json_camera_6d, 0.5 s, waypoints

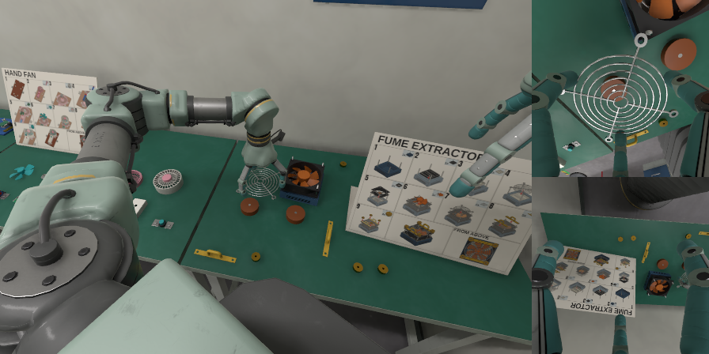R 306 -10 303, 0 69 72, -79 -45 43, 142, tips 0 -82 147, 71 41 147, -71 41 147. L -17 10 719, 0 69 72, 97 16 -16, 114, tips 0 66 147, 56 -32 146, -56 -32 147. Base. Head 38 46. Camera 645, 0 -69 -72
{"right": {"position": [0.306, -0.010, 0.303], "rotation": [-0.618, 0.568, -0.544, -0.786, -0.446, 0.428], "gripper": 0.142, "thumb": [0.000, -0.082, 0.147], "index": [0.071, 0.041, 0.147], "middle": [-0.071, 0.041, 0.147]}, "left": {"position": [-0.017, 0.010, 0.719], "rotation": [0.227, -0.704, 0.673, 0.974, 0.163, -0.158], "gripper": 0.114, "thumb": [0.000, 0.066, 0.147], "index": [0.056, -0.032, 0.146], "middle": [-0.056, -0.032, 0.147]}, "base": [0.000, 0.000, 0.000], "head": [0.663, 0.804]}

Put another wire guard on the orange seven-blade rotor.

{"right": {"position": [0.307, -0.010, 0.304], "rotation": [-0.618, 0.566, -0.545, -0.786, -0.447, 0.427], "gripper": 0.142, "thumb": [0.000, -0.082, 0.147], "index": [0.071, 0.041, 0.147], "middle": [-0.071, 0.041, 0.147]}, "left": {"position": [0.098, -0.035, 0.750], "rotation": [0.293, -0.694, 0.658, 0.956, 0.215, -0.199], "gripper": 0.099, "thumb": [0.000, 0.064, 0.147], "index": [0.052, -0.030, 0.147], "middle": [-0.051, -0.030, 0.147]}, "base": [0.000, 0.000, 0.000], "head": [0.663, 0.804]}
